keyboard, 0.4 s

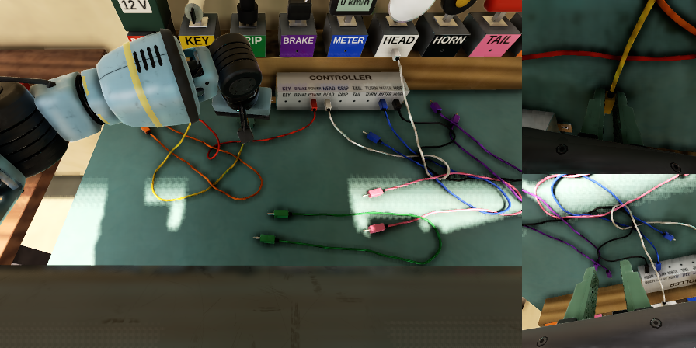R 410 260 245, 0 95 31, -100 0 0, 27. L -33 445 399, 4 95 31, -99 0 11, 11. Base. Head 0 60. Camera 460, 0 87 50, 100 0 0

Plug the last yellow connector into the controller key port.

L> r26 s1 x11
